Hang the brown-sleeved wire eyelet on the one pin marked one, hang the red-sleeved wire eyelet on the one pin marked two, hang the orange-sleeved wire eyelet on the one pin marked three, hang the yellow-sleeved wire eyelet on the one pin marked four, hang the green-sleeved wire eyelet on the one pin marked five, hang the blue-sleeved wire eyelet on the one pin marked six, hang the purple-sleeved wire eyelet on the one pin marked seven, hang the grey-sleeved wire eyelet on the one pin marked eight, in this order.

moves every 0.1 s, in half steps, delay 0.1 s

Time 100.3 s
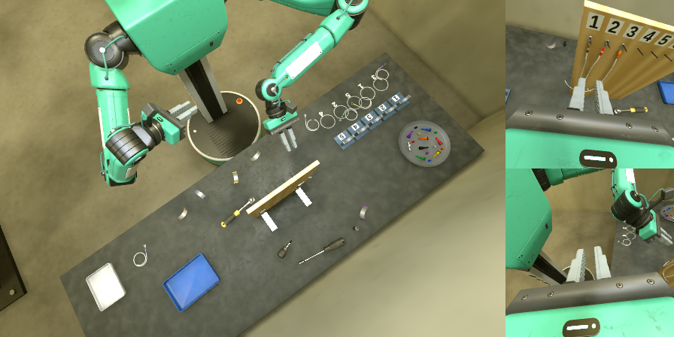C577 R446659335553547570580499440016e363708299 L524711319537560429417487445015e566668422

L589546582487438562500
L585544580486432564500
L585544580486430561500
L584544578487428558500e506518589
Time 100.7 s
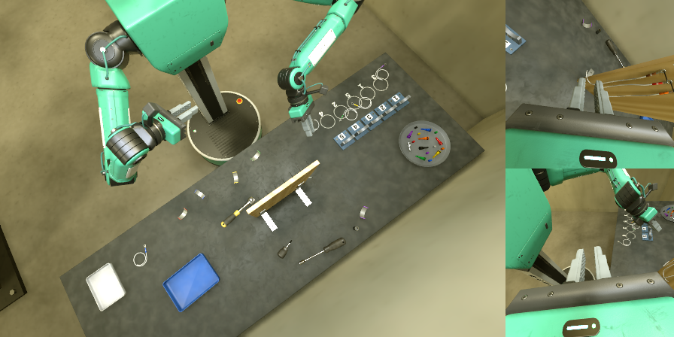C577 R446659336553547570580499440016e363708299 L542721336537571440463452420015e571677445

L584544578486426556500
L583542577486424554500
L584542578487424551500
L584542578486422546500
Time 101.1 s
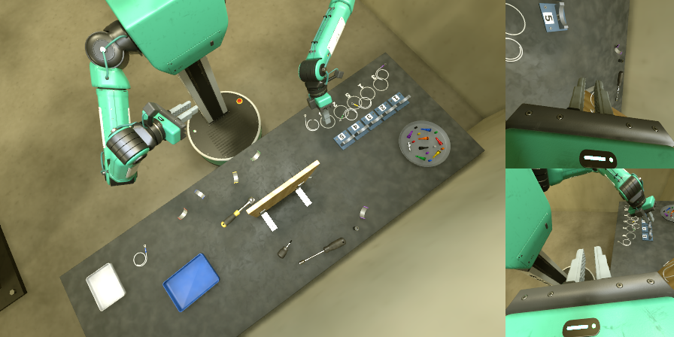C577 R446659336553547570580499440016e363708299 L560730352536580452530442424015e571681464

L584542578486418544500
L581542578487418541500
L581542578487416538500e492494547
L582542579488414535500e493490542
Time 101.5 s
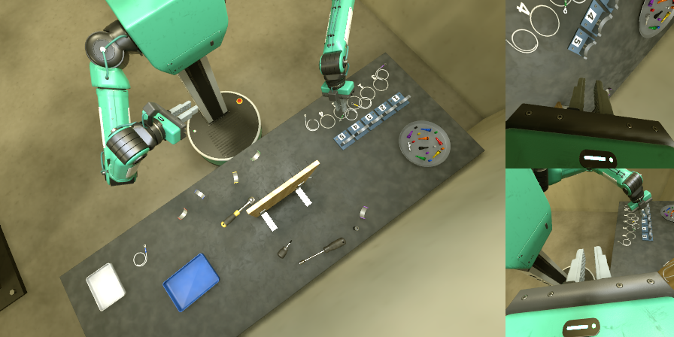C577 R446659336553548570580499440016e363708299 L578739369534587465581453464015e569681479

L584542578490414534500
L583544577489414530500
L579550574487412526500
L574562571482410523500
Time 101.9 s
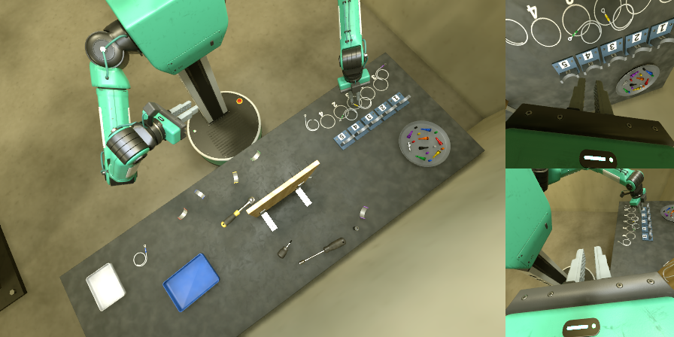C577 R446659336553548570580499440016e363708299 L595749385532592478593474525015e568680487

L567576561478412520500
L555592552477420516500
L542610539479432515500
L527610525484452509500e498538477
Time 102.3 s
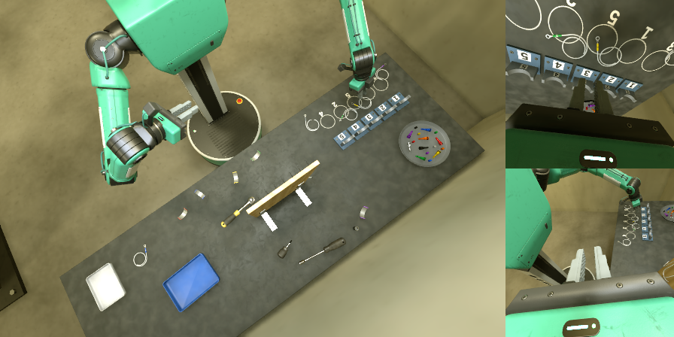C577 R446659336553548570580499440016e363708299 L609767398531594483563494577015e566683491

L512598511492474503500
L502574503
L496554501
L497530502499500498500
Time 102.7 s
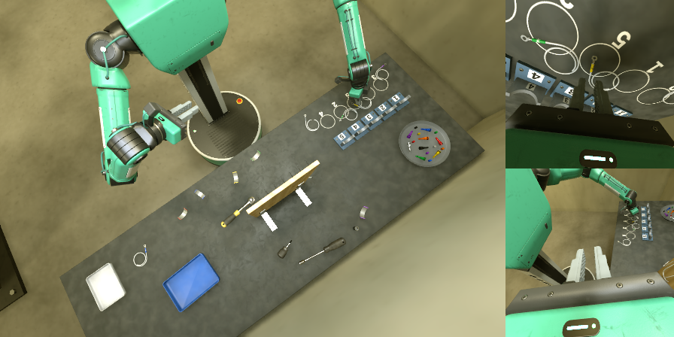C577 R447659336553548570580499440016e363708299 L612786400531594483549500587015e565690487

L497512500
hold
hold
hold
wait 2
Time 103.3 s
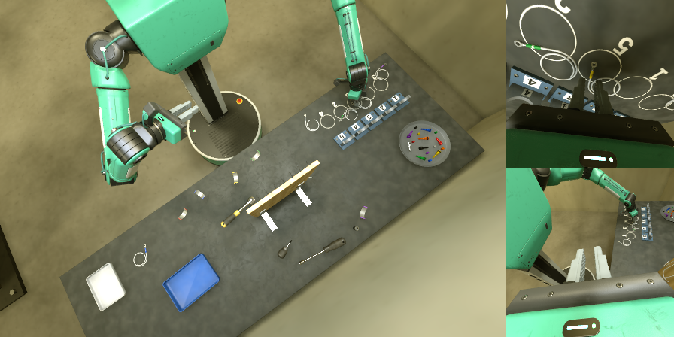C577 R446659336553548570580499440016e363708299 L612789400531593483549500587015e565693486

L494496499
hold
L497496500
hold
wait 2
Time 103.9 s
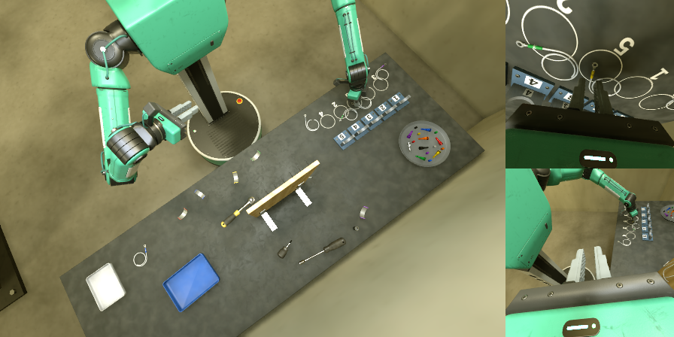C577 R446659336553548570580499440016e363708299 L611789400531593483549500587015e565693486

L497502502
L496506505500500503500
L496508505
L498508504
L497510502
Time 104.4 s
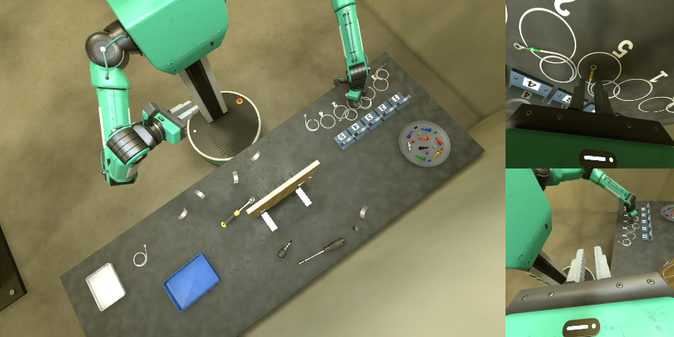C577 R446659336553548570580499440016e363708299 L611791400530594482549501587015e565693486

L495508503
L497508502
L497508502
L498506501
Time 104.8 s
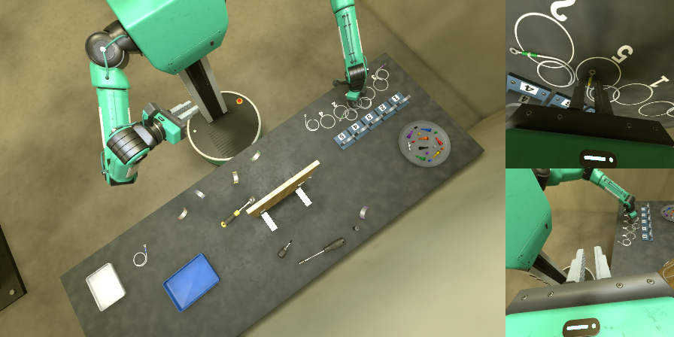C577 R446659336553548570580499440016e363708299 L611793401530594482549501587015e564694485

L498504501
L498504501
hold
L497502502
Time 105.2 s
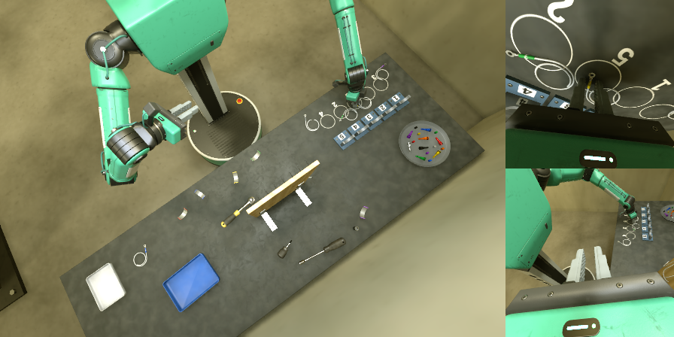C577 R446659336553548570580499440016e363708299 L611794401530594482549501587015e564695485

L498498501
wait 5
L497498502500500500484
hold
hold
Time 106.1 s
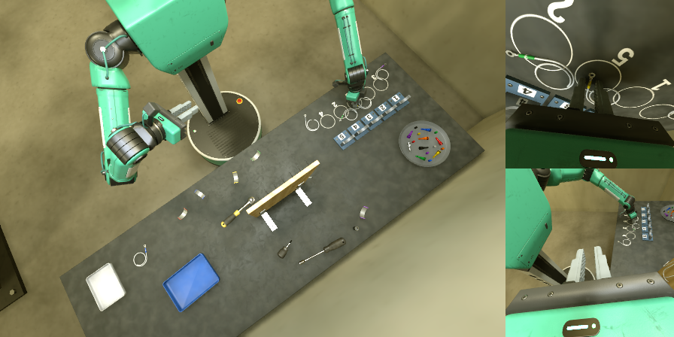C577 R446659336553548570580499440016e363708299 L611794401530594482549501587014e564695485

L497498500
hold
hold
L497476500
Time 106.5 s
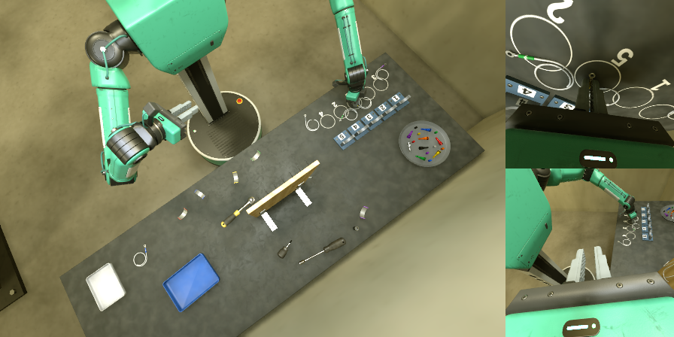C577 R446659336553548570580499440016e363708299 L611794401530594482549501587003e564695485

L497450500500502500500
L498414501502506499500
L498390501505514497500
L498372501510530493500
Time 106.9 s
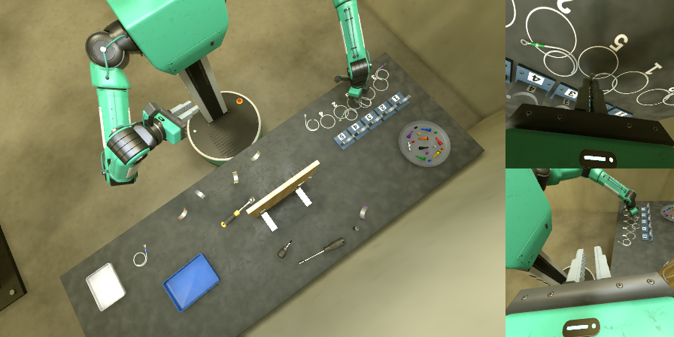C577 R447659336553548570580499440016e363708299 L611782401530594482552500585003e565690488

L497362500515546490500
L497362500521562488500
L497360500524574486500
L493362497526580485500
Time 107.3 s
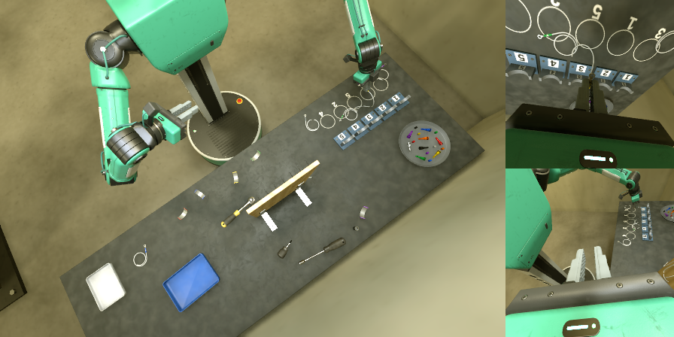C577 R446659336553548570580499440016e363708299 L611755401530594482578486561003e565679495

L487362492527582483500
L472366481525584483500
L458374468521582481500e505476494
L440384452517584479500
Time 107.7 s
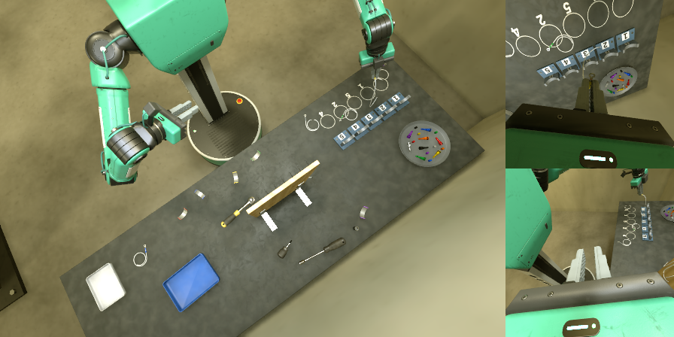C577 R446659336553548570580499440016e363708299 L607727398530593481595470503003e565672498

L424402440513582476500
L409426429511584473500
L401446420510582469500
L395466415509582467500
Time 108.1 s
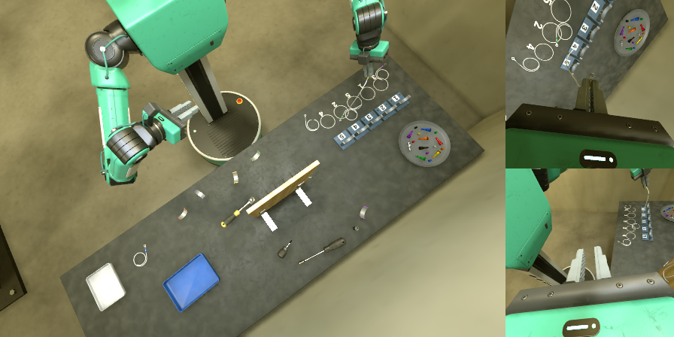C577 R446659336553548570580499440016e363708299 L591708385532590471573457447003e567670494

L391480413509582464500
L389488411510580462500e518514424
L391492413510578459500e515514414
L389492414511576456500e514512408
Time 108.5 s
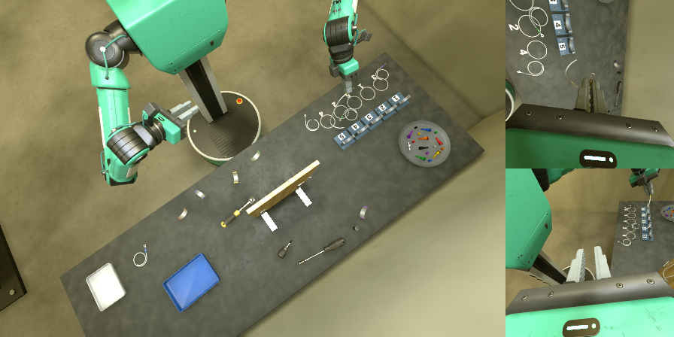C577 R446659336553548570580499440016e363708299 L570705366534584458518450415003e570673481

L389494414510574454500
L388492412510574452500
L391492413511572449500
L392492414509568447500
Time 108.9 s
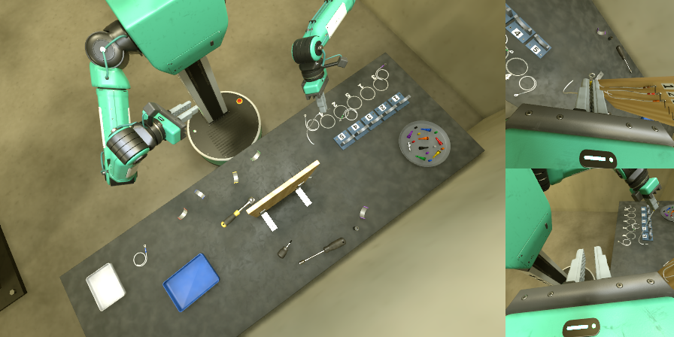C577 R446659336553548570580499440016e363708299 L547704347535576446456463419003e572675460

L390494416508564445500
L389492414506556449500
L390492416501546456500e468486376
L390492416495532469500e460492379
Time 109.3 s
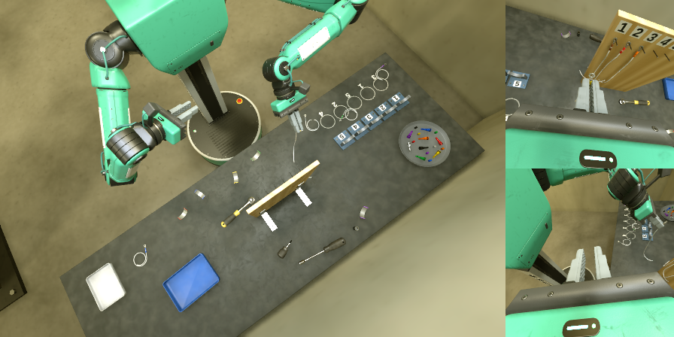C577 R446659336553548570580499440016e363708299 L524703328536567435416492446003e569675435

L395492415489518481500
L416500407489510491500
L441510402489504495500
L478518413492502499500
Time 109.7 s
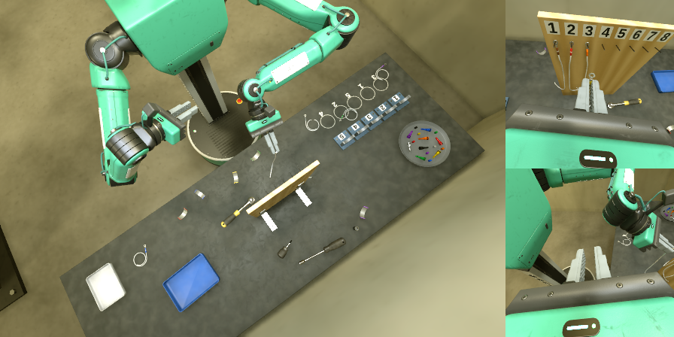C577 R446659335553547570580499440016e364708299 L505702309535558426409501457003e559675410

L508520434
L524518454
L525512470
L517506486
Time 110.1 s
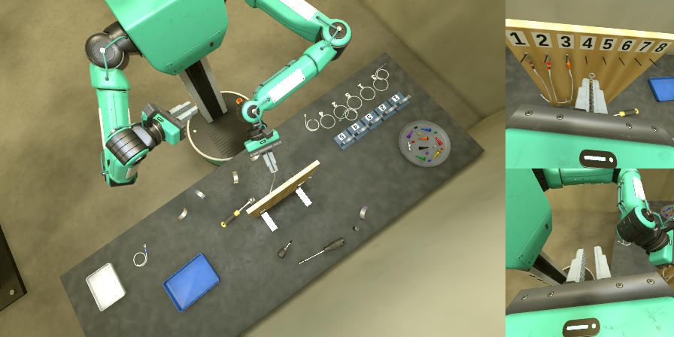C577 R446659335553547570580499440016e364708299 L506707295535555425409501458003e553677401

hold
hold
hold
hold
